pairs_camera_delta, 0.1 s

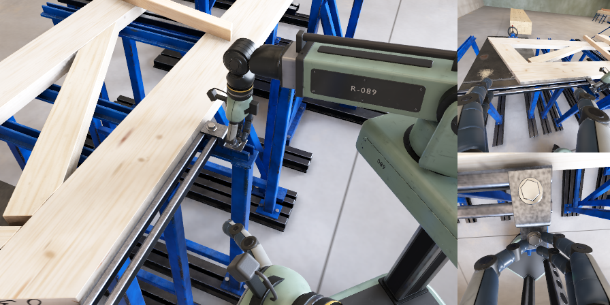R 24 -35 1023, -1 68 73, 40 -67 63, 15, tips 0 -17 145, 12 19 147, -12 11 144. L -39 142 463, -71 -7 71, 58 -63 52, 126, tips 0 75 145, 12 -74 147, -12 -74 147. Camera 782, 1 -68 -73

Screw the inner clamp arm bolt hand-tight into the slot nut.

R: position x=+1 y=-1 z=+1 rotation rx=+0.2 ry=-14.2 rz=-15.3 grip=+4 thumb thumb_x=+0 thumb_y=-2 thumb_z=+0 index index_x=+0 index_y=-2 index_z=+0 middle middle_x=+0 middle_y=+5 middle_z=+2 | L: position x=+0 y=+0 z=+0
